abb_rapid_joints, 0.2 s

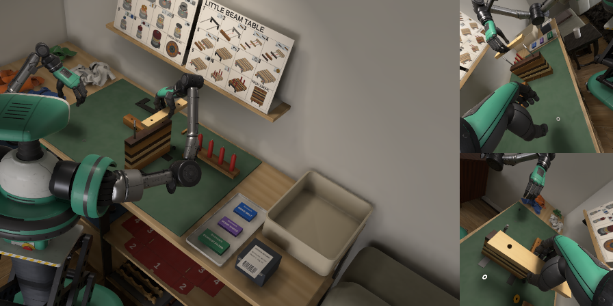R joints 77 53 -25 87 95 -104 -32, 515 -296 1104, 0 1 -100, 44 90 0, 33, tips 15 23 124, 21 70 125, 4 70 125, -13 70 121, -27 67 109. L joints 76 21 -29 83 85 -110 -43, 523 90 1055, 0 0 -100, 9 100 0, 52, tips 15 -13 124, 21 -80 126, 4 -80 125, -12 -81 122, -28 -83 110. Torso joints 211. Base. Camera -881 -641 2232, 74 4 -67, 17 -98 14
T_ROB_R: MoveAbsJ [77.1,52.6,-25.4,86.9,95.1,-104.5,-32.2], vmax, fine, tool0;
T_ROB_R: g_MoveTo 32.8;
T_ROB_R: Set_thumb [14.7,22.6,124.2];
T_ROB_R: Set_index [21.0,70.3,125.5];
T_ROB_R: Set_middle [4.1,70.5,125.2];
T_ROB_R: Set_ring [-12.9,70.3,121.4];
T_ROB_R: Set_little [-27.4,66.9,109.1];
T_ROB_L: MoveAbsJ [76.0,20.7,-28.6,82.5,84.8,-109.9,-43.4], vmax, fine, tool0;
T_ROB_L: g_MoveTo 51.9;
T_ROB_L: Set_thumb [14.9,-13.1,124.4];
T_ROB_L: Set_index [21.1,-80.0,125.5];
T_ROB_L: Set_middle [4.1,-80.1,125.0];
T_ROB_L: Set_ring [-12.3,-80.5,121.6];
T_ROB_L: Set_little [-27.6,-83.3,109.6];
Set_torso [211.1];
Set_base [0.0,0.0,0.0];

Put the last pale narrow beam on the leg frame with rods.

T_ROB_R: MoveAbsJ [84.5,49.8,-32.3,87.2,96.2,-102.5,-26.7], vmax, fine, tool0;
T_ROB_R: g_MoveTo 17.7;
T_ROB_R: Set_thumb [14.8,44.7,118.3];
T_ROB_R: Set_index [20.6,58.9,122.6];
T_ROB_R: Set_middle [4.3,64.5,123.3];
T_ROB_R: Set_ring [-12.7,67.1,120.6];
T_ROB_R: Set_little [-27.4,66.8,109.1];
T_ROB_L: MoveAbsJ [76.1,20.7,-28.5,82.6,84.9,-110.0,-43.2], vmax, fine, tool0;
T_ROB_L: Set_thumb [14.6,-12.5,124.4];
T_ROB_L: Set_index [21.2,-79.8,125.5];
T_ROB_L: Set_ring [-12.3,-80.7,121.6];
T_ROB_L: Set_little [-27.5,-83.3,109.6];
Set_base [0.0,0.3,0.0];
